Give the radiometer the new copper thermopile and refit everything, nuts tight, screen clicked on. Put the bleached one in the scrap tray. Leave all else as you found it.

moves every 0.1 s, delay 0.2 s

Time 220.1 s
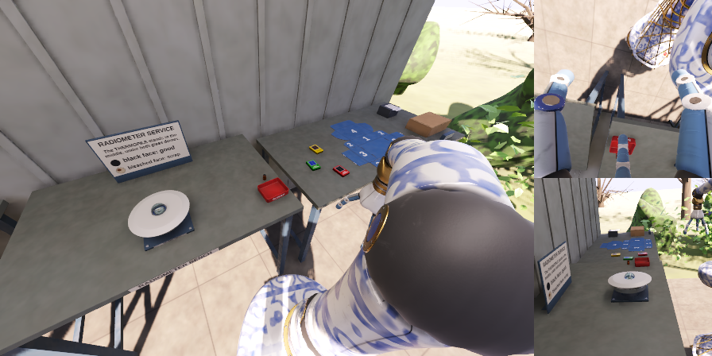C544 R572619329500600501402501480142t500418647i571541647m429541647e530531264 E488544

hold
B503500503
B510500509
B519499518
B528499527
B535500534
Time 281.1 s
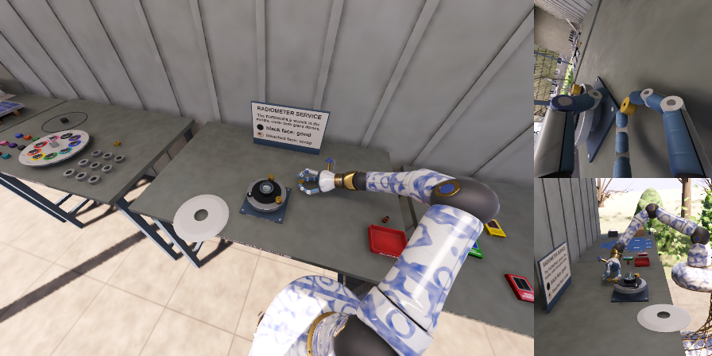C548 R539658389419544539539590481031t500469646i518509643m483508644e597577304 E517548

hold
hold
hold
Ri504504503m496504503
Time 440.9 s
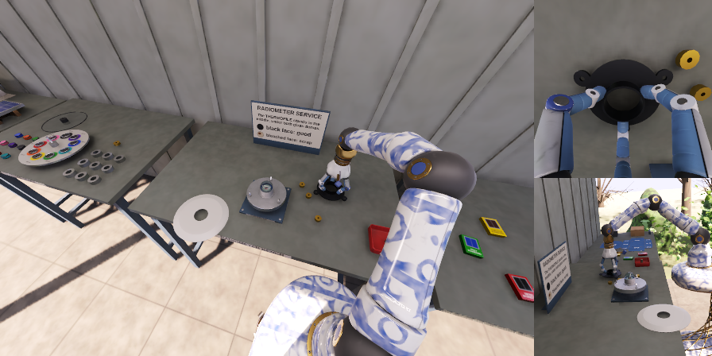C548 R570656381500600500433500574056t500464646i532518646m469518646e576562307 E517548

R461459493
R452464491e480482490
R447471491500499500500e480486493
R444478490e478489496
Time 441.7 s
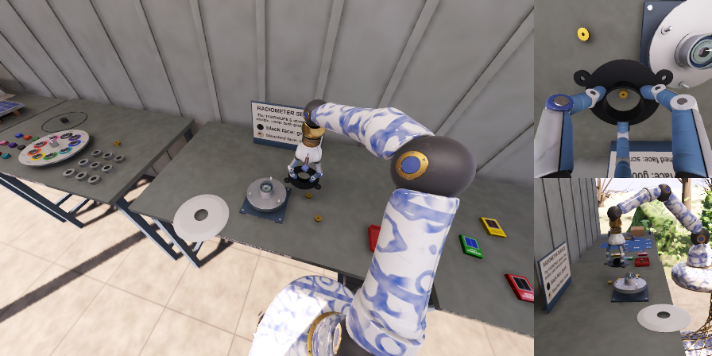C548 R533630375500600500432500573056t500464646i531518646m469517646e560549300 E517548

R442497490
R449504491
R461510493
R478514496
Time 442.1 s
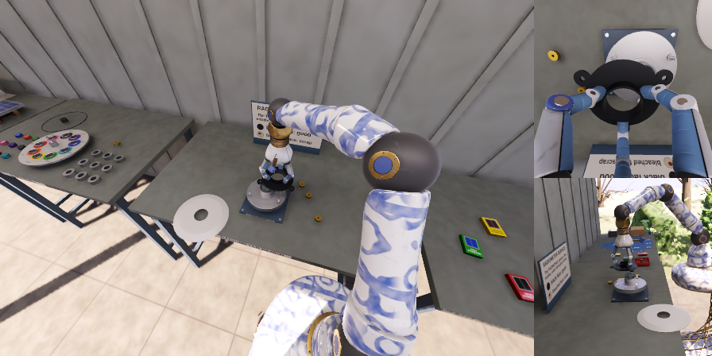C548 R507627370500600500432500573056t500464646i531518646m469517646e549548302 E517548

R493515499
R500511500
R501507499
R501504499
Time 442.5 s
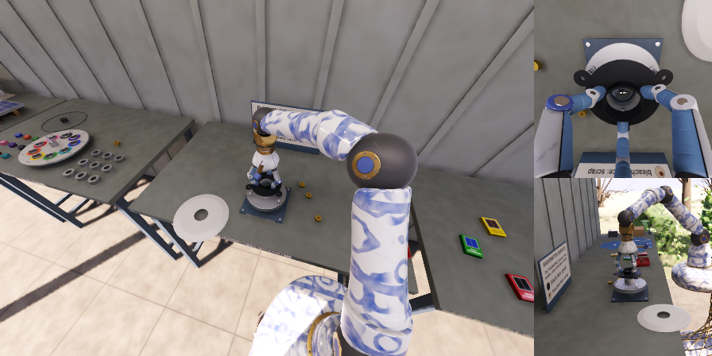C548 R499633369500600500432500574056t500464646i531518646m469517646e545550304 E517548

hold
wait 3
R501500500
R501502500
R500504500
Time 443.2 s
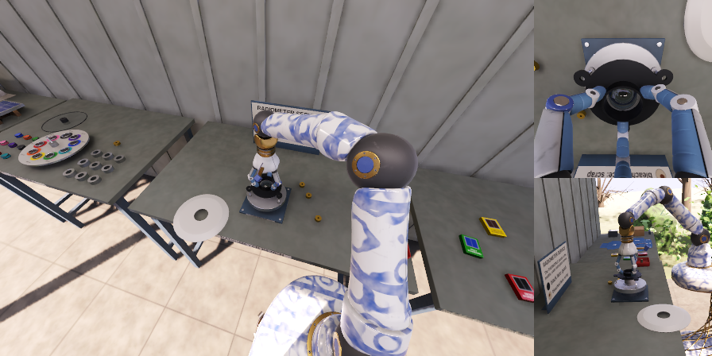C548 R499635369500600500432500573056t500464646i531518646m469517646e545551305 E517548

R500504500
R500504499
R500505499
R500505500
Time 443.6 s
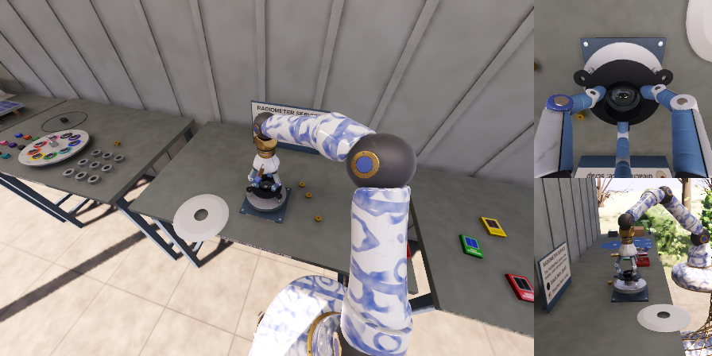C548 R499636369500600500432500573056t500464646i531518646m469517646e545551305 E517548

R500504500
R500504500
R500504500
R500505500
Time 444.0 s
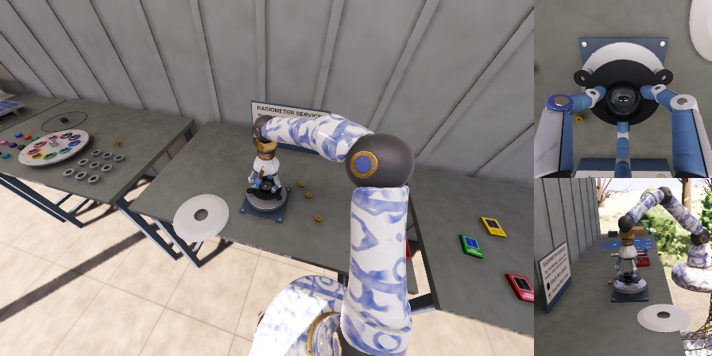C548 R499639369500600500432500573056t500464646i531518646m469517646e545552306 E517548

R500505499
R500504500t500511497m513492496
R500504500
R501505500
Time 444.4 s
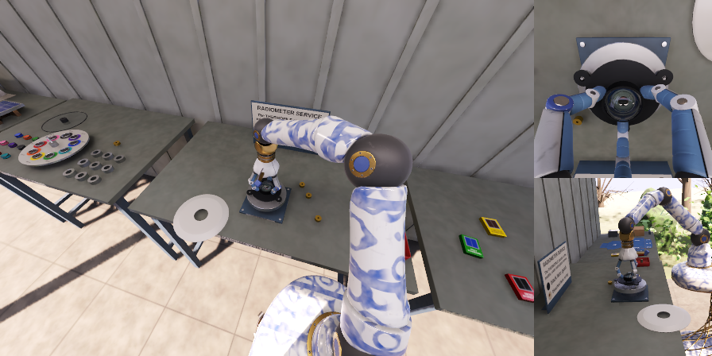C548 R499641369500600500432500573056t500464646i531518646m469517646e545552307 E517548

R501505500
R501504500
R500503499
hold
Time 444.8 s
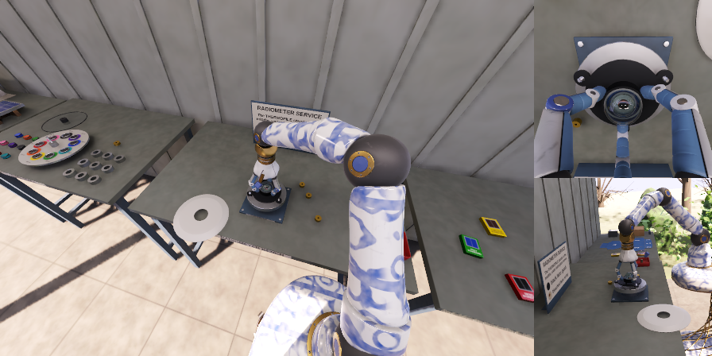C548 R499643369500600500432500573056t500464646i531518646m469517646e545553307 E517548

R500500500
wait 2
R500501500t500505498i493496498m507496498
Rt500499500i499500500m501500500
Ri501500500m499500500
Rt500499500i501501500m499501500
Rt500498500i502501500m498501500
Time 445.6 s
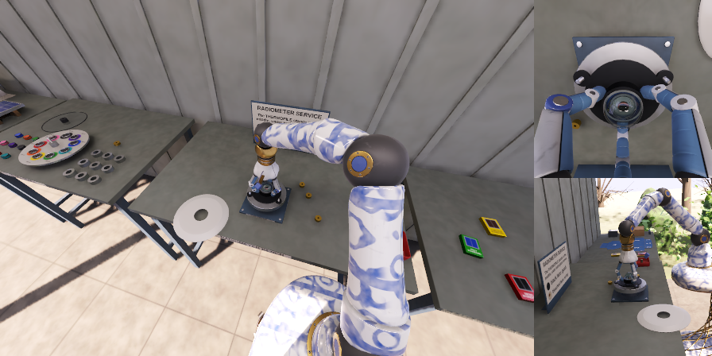C548 R499644369500600500432500573056t500464646i531518646m469517646e545553308 E517548

Rt500497500i502501500m498501500
Rt500494500i505503500m495503500
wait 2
Rm498502500
hold
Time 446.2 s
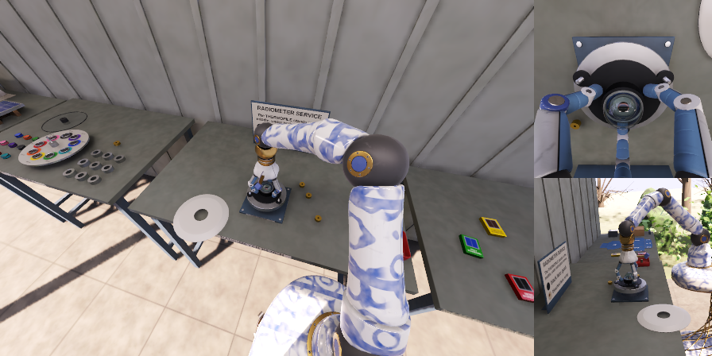C548 R499645369500600500432500573068t500458646i536521646m464520647e545553308 E517548

R500499500
R500498500
R500495500
R500490500
R500485500
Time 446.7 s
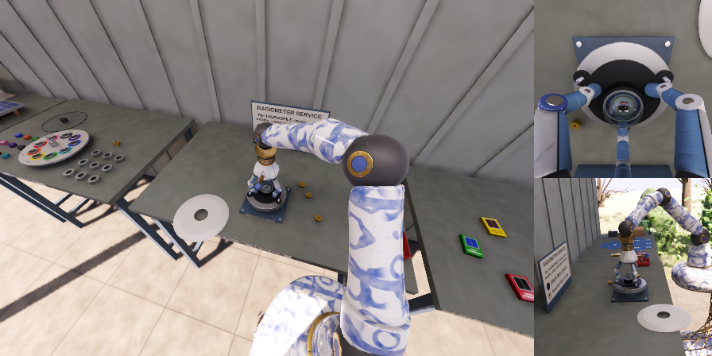C548 R499644369500600500432500573072t500457646i538522646m462522647e545553307 E517548

R500480499
R500473500
R500477500
R500489500
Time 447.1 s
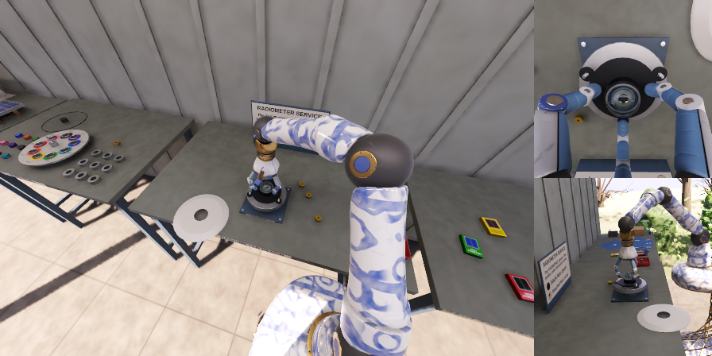C548 R499638369500600500432500574072t500457646i538522646m462522647e545551305 E517548

hold
hold
R513495493t500502500i498499500m502499500
R528491487t500508500i493496500m507496500e517486482
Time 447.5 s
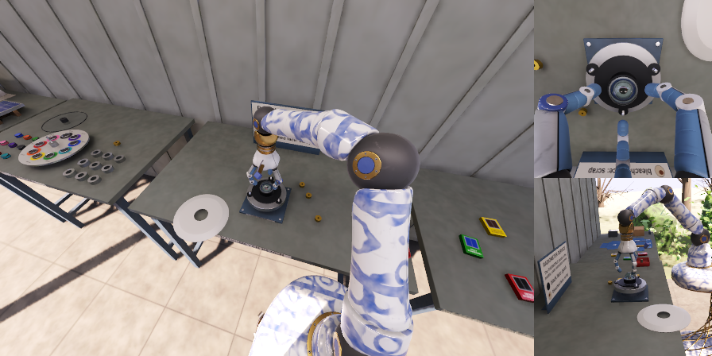C548 R499632369500600500432500573072t500457646i538522646m462522647e544550304 E517548

R541493481t500511500i490494500m510494500e522482475
R546500479t500501500i498499500m502499500e521482472
R549506477t500505499i493496498m507496498
R549510476t500503500i497498500m503498500
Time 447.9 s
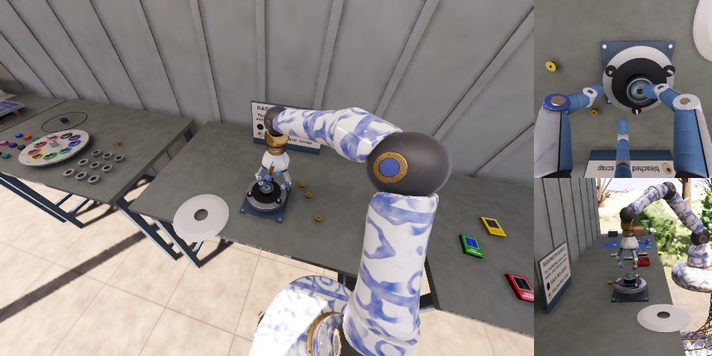C548 R507630365500600501432499573064t500461646i535520646m465520647e550545297 E517548

R548514477t500503500i496498500m504498500
R546518478t500506499i493496498m507496498
R544525480t500499500i501500500m500500501
R539530482t500504499i496498499m504497499
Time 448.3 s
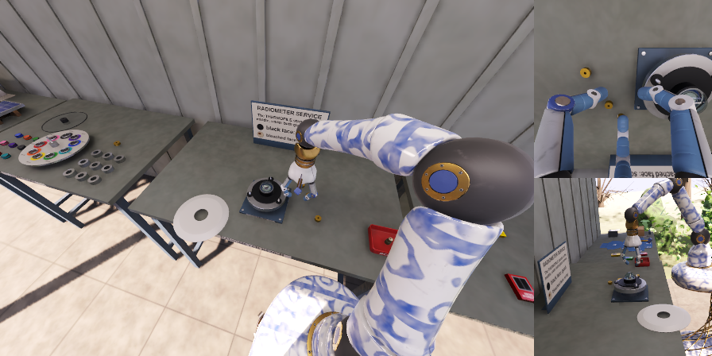C548 R531634354500600501432499573050t500467646i528516646m472516646e557538284 E517548

R528531487t500499501i502501501m498501501
R518530491t500503500i496498500m504498499
R509524495t500499501i502501501m498501501
R503516498m498501501
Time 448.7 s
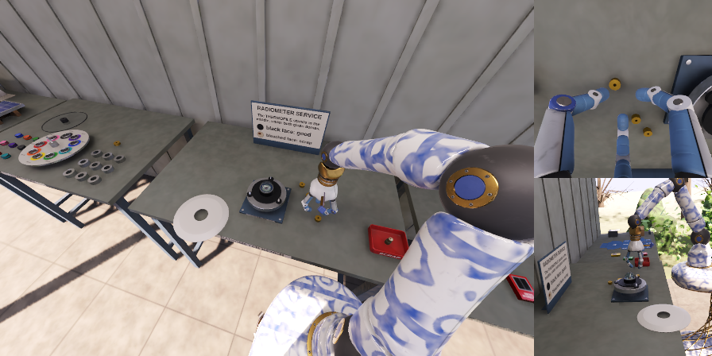C548 R547647347500600500432500573043t500470646i525514645m475514646e561538281 E517548

R500508500
hold
hold
hold
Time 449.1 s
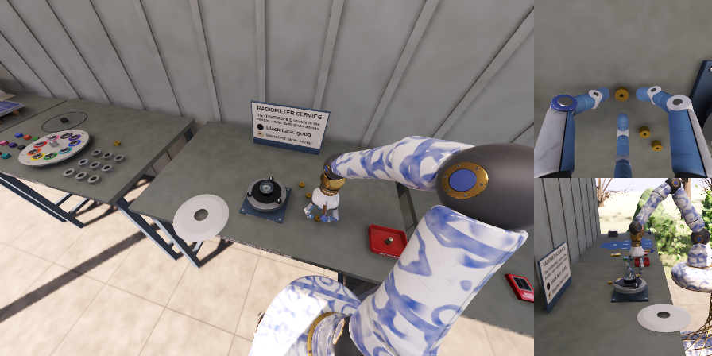C548 R549654345500600500432500573046t500469646i526515646m473515647e563540284 E517548

hold
R501507500t500503500i498499500m503499500
R502514500t500505500i496498500m505498500
R502515500
R501512500500499500500t500505500i496498500m505497500
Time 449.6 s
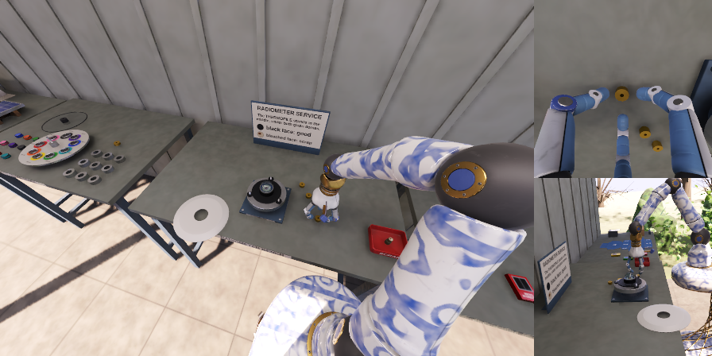C548 R550655346500600500432500573046t500469646i527515646m473515647e564540285 E517548

R500507500t500505500i496498500m504497500
R500505500500500500500t500505500m504497500
Rt500505500i497498500m505497500
Rt500505500i497498500m505497500
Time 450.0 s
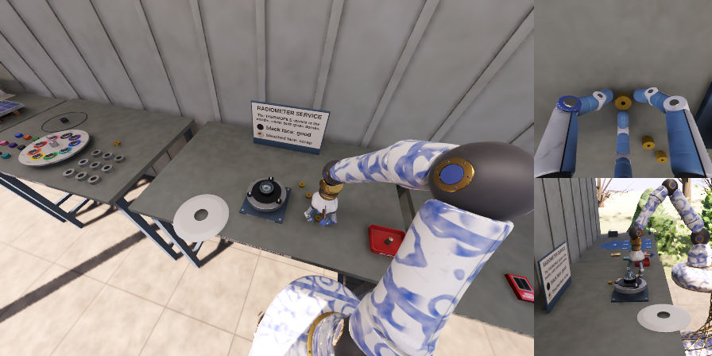C548 R550661345500600500432500573034t500476646i522513646m479512647e565542288 E517548

Rt500505500i497498500m505497500
Rt500505500i496498500m505497499
R500498500t500501500i496498500m501500499
R500496500t500499499i499499500
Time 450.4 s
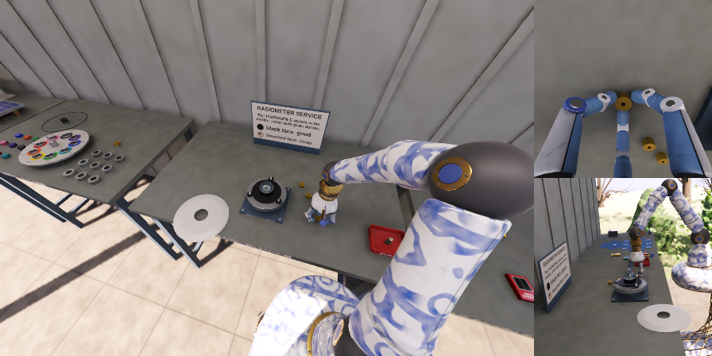C548 R550661346500600500432500573024t500481647i519511646m484509647e565542289 E517548

R500492500t500505498i496497498m506496497
R499488500500497500500t500509496i491495495m512493494
R497482501500485500500m511493495
R495476502500470500500
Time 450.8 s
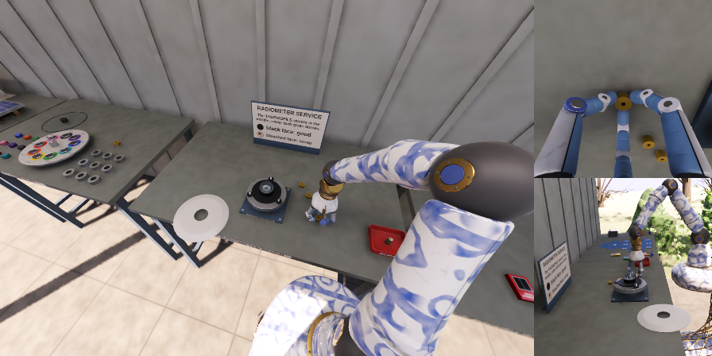C548 R550660345500600500432500573022t500482646i517510647m484509646e565542287 E517548

R489473503500459501500t500509497e506497490
R481473505499453501500t500510496i490494495m511492494e507499494
R475476507499451500500t500511495i489493494m512491493e505502500
R471480508500450500500i488493494m513490493
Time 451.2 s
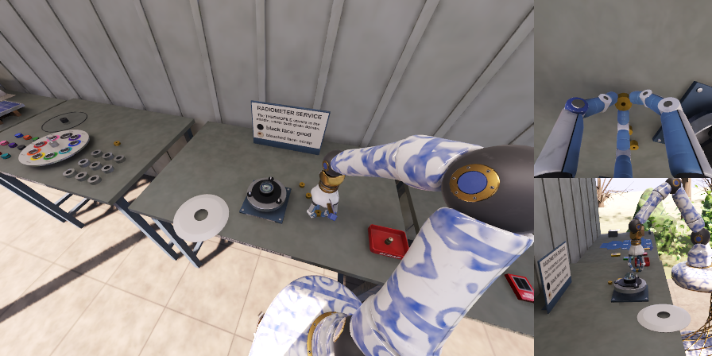C548 R548652346500600501413500549019t500483646i516510646m486509646e565540283 E517548

R469484509500450501500
R468487509500451501500
R467490509500451500500
R466493510500450500500
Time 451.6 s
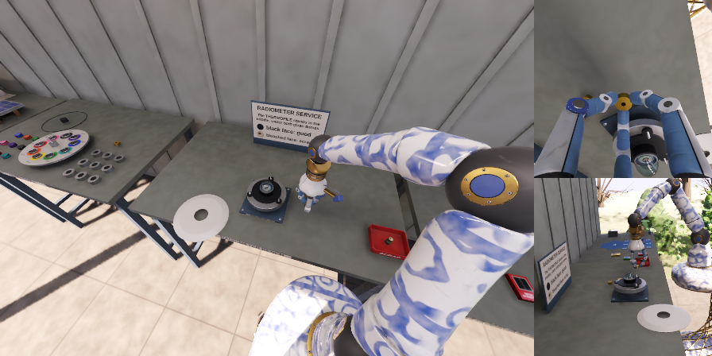C548 R535641350500600500405500468019t500483646i516510646m486509646e567541285 E517548

R466496510499451501500
R466499509499452501500
R471503508500457500500
R477507506501464500500
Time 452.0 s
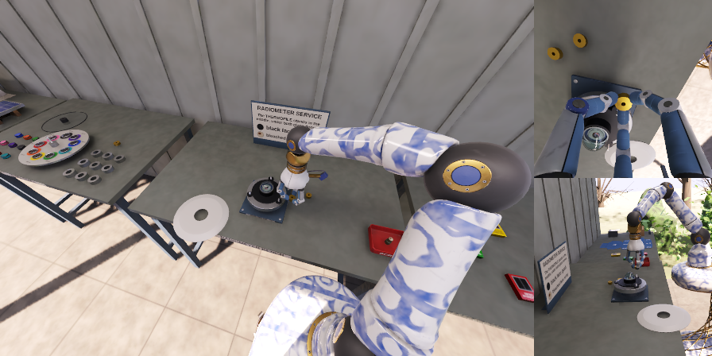C548 R521637354500600500453500412019t500483646i516510646m486509646e569547294 E517548

R487506503500479501500
R497503501
Rt500510495i491493495m510491494
Rt500508496i493495496m508492495
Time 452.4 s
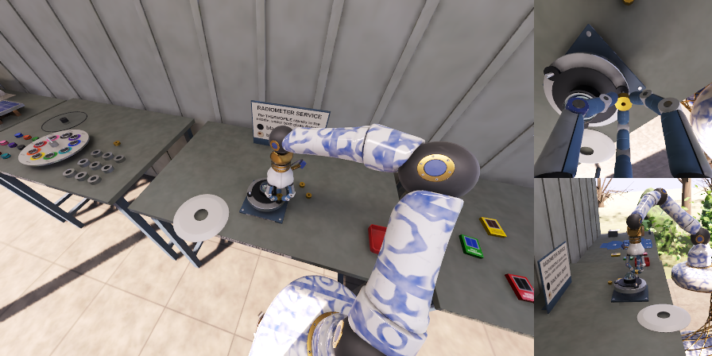C548 R511639356501600500502500400019t500483646i516510646m486509646e568554303 E517548

R500500500501500500500
Rm508492496
R500499499i493495497
R500499500
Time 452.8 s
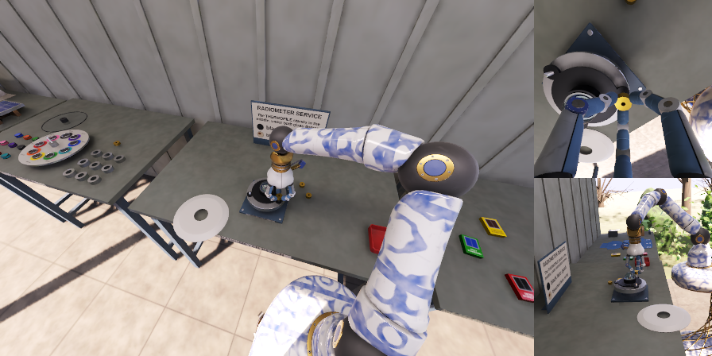C548 R511640357500600500502500400019t500483646i516509646m485508646e568554303 E517548

hold
R500500502
R500502501
R500504500
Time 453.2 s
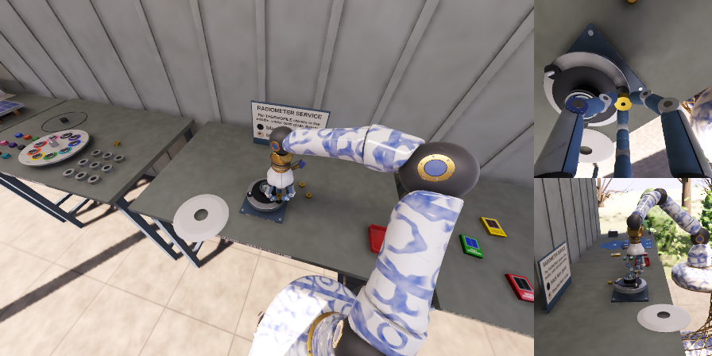C548 R511640357500600500502500400020t500483646i516509646m485508647e568554303 E517548

R500505500
R500506500
R500506500
R500505500
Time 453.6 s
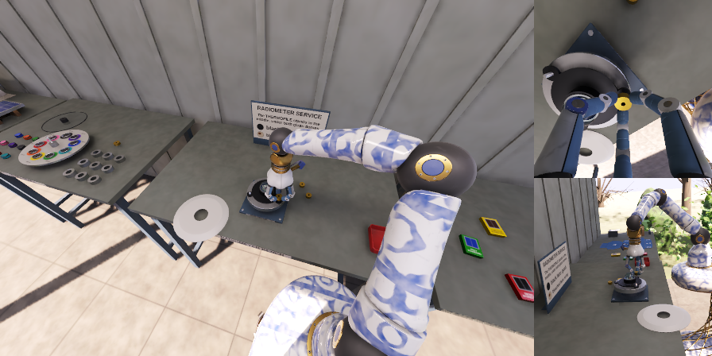C548 R511641357500600500502500400019t500483646i516510646m485508647e568554304 E517548

hold
R500501501500501500500t500509496i492493495m510491494
R500501501500507500500t500508497i493494496m509492495
R501501501501515501500i493493496
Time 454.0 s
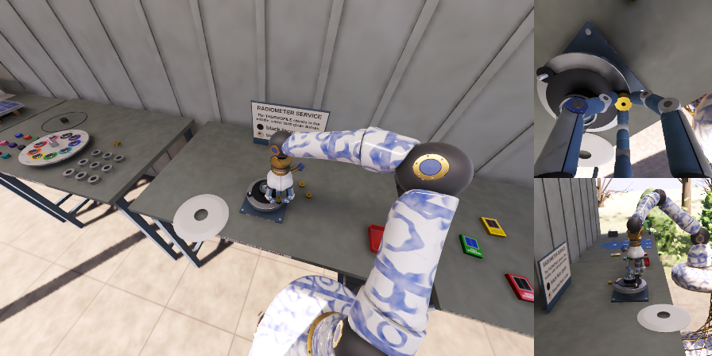C548 R511643357500600500502500400020t500483646i516510646m485508647e568555304 E517548

R501501500503527503500t500510496i491493495m510491494e501492491
R502501500504540506500t500510495i489492494m511489493
R502501500503549507500t500511495i488492494m512489493
R502500500502556508500
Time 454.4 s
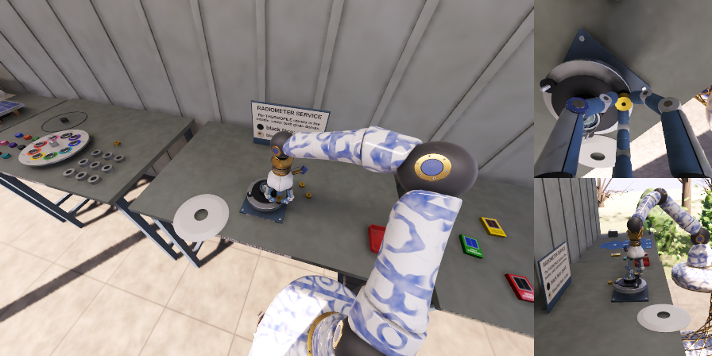C548 R511643357498600502480502402019t500483646i517509646m486509647e567553303 E517548

R501500500499557506500
R501500500497558505500i489493495m512488492
R500500500496559505500
R500500500496557505500
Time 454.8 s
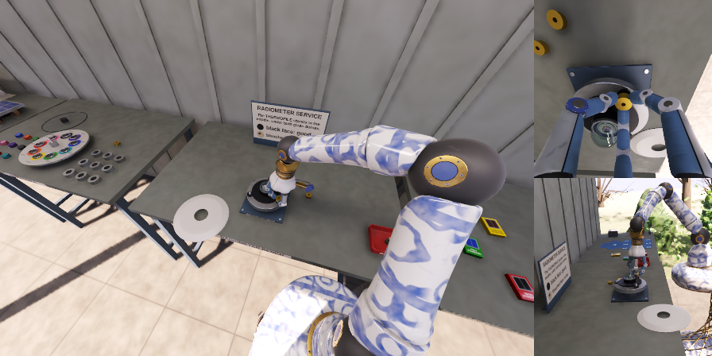C548 R511643357492599509417498445019t500483646i516509645m486509647e563546295 E517548

R500500500495557505500
R500500500495557505500
R500500500496558505500
R499500500496558505500
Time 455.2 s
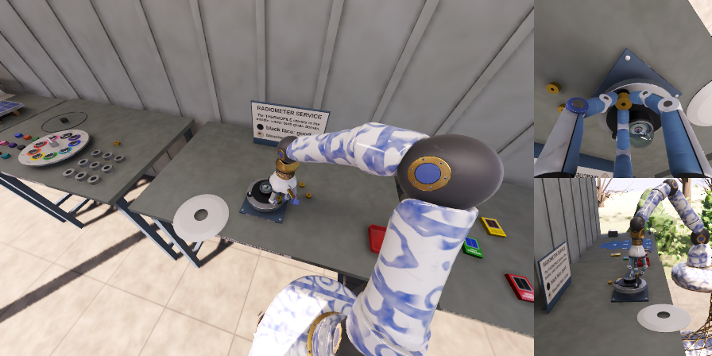C548 R511643357492599509405490528019t500483646i517509646m486509647e555542292 E517548

R499500500496558505500
R499500501496558505500
R499500501496557505500
R499500501496557505500e492498498
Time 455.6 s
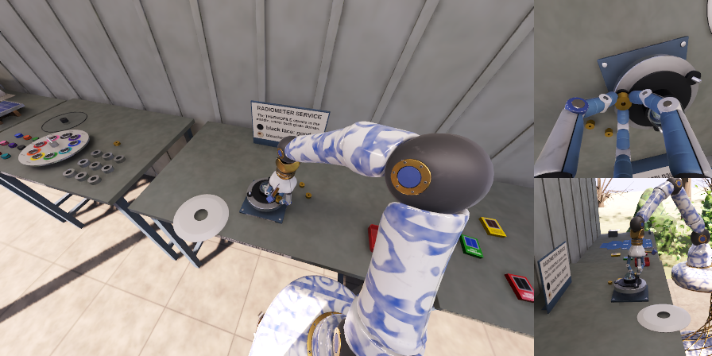C548 R511643357492599509461489591019t500483646i517509646m486508647e549540289 E517548

R499500501496558505500
R499500501496557505500i489494494m511489493
R499500501496557505500
R499500501496557505500
